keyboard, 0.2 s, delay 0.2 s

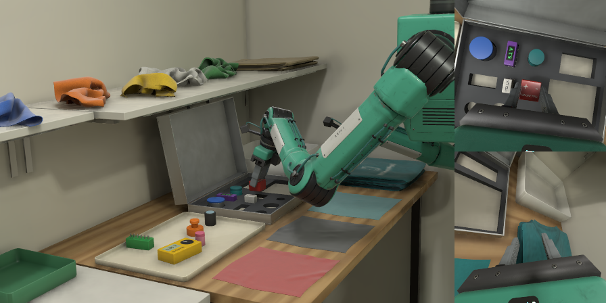R 324 479 2053, -35 59 73, 26 -69 68, 49. L 72 516 1913, -33 93 17, 48 1 88, 39. Base. Camera 585, -1 21 98, 100 4 0

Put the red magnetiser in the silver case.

L> d1 f7 w1 x6
